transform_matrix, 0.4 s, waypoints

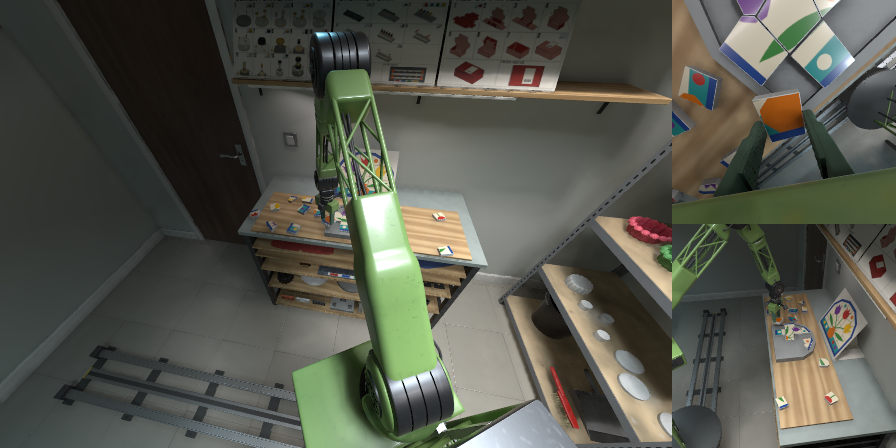R 782 -68 971, 0 0 -100, -89 -45 -1, 48. Base. Camera 16 167 1740, 67 -24 -70, -34 -94 0
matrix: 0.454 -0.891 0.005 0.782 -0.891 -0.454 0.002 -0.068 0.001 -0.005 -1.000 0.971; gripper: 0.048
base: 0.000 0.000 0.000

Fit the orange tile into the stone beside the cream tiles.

matrix: 0.729 -0.684 0.003 0.733 -0.684 -0.729 0.000 -0.157 0.002 -0.002 -1.000 0.970; gripper: 0.037
